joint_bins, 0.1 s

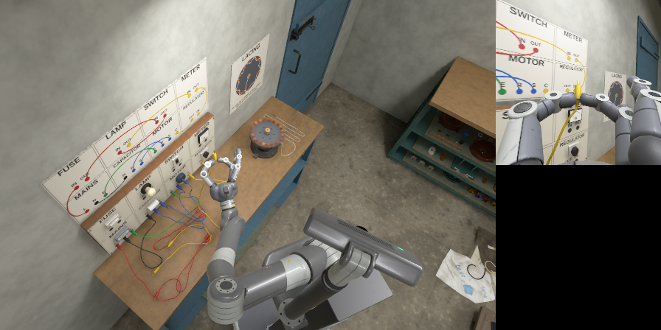R joints -100 69 -59 137 91 -78 137, 565 209 1264, 91 -7 40, -8 -100 0, 5, tips 0 -16 159, 30 95 177, 0 12 161, -30 95 176. Torso joints 887. Base. Camera -119 443 2381, 47 -26 -85, -38 -92 7

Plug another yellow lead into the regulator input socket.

128 127 127 128 127 128 127 0 128 128 128 128 128 128 128 127 127 128 128 128 128 128 128 128
